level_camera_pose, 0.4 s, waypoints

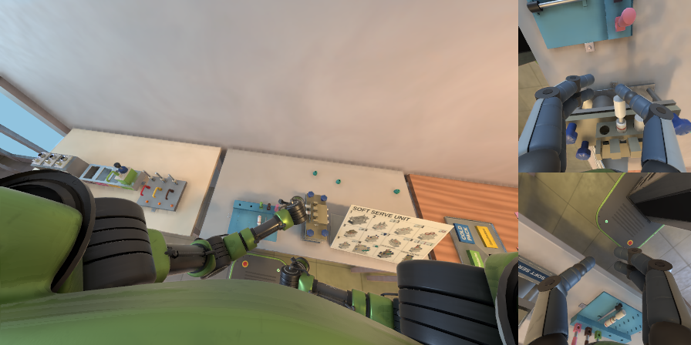R 167 947 25, 0 100 0, -82 0 -58, 26, tips 0 -22 145, 12 21 147, -12 21 146. L 173 893 277, 0 100 0, 38 0 92, 29, tips 0 24 145, 12 -23 146, -12 -22 146. Base. Camera 1022, 0 86 51, 100 0 0
R542737256500600500418500442026t500500500i500500500m500500500 L543723319500600500538500592029t500500500i500500500m500500500 B500500500

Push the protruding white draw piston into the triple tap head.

Rm500501500 L543723319500600500541500591029m500501500
